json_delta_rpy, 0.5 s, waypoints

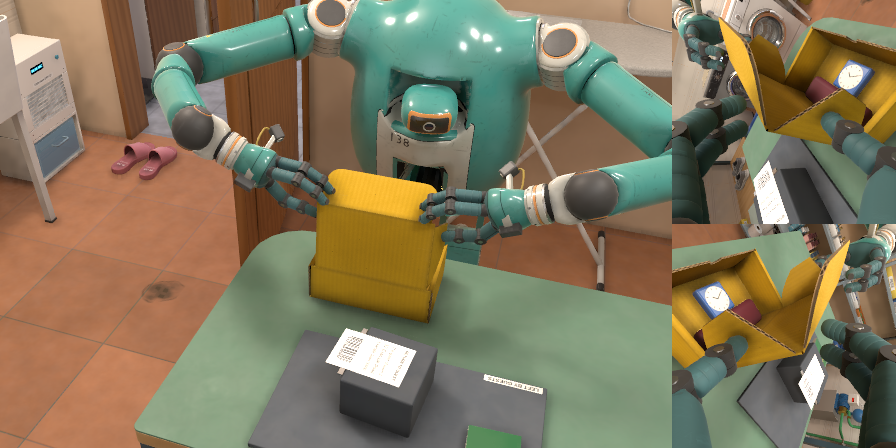R 485 -110 193, -4 89 -45, 41 42 81, 61, tips 0 -39 145, 12 38 147, -12 39 147. L 483 97 195, -4 -89 -45, -42 43 -80, 61, tips 0 40 145, 12 -39 146, -12 -38 146. Base. Camera 1378 205 844, -77 -24 -59, -31 95 1

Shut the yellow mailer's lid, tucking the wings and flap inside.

{"right": {"position": {"x": -27.1, "y": 14.1, "z": -9.5}, "rotation": {"roll": 0.3, "pitch": -11.2, "yaw": 0.1}, "grip": 0.49, "thumb": {"thumb_x": 0.0, "thumb_y": -0.7, "thumb_z": 0.1}, "index": {"index_x": 0.0, "index_y": 0.1, "index_z": 0.0}, "middle": {"middle_x": 0.0, "middle_y": -0.2, "middle_z": 0.1}}, "left": {"position": {"x": -27.5, "y": -13.9, "z": -10.1}, "rotation": {"roll": 0.0, "pitch": -10.9, "yaw": -0.1}, "thumb": {"thumb_x": 0.0, "thumb_y": 0.0, "thumb_z": 1.0}, "index": {"index_x": 0.0, "index_y": 0.3, "index_z": 0.0}, "middle": {"middle_x": 0.0, "middle_y": -0.4, "middle_z": 0.0}}, "base": {"forward": 0.1, "left": 0.0, "turn_left": 0.0}}
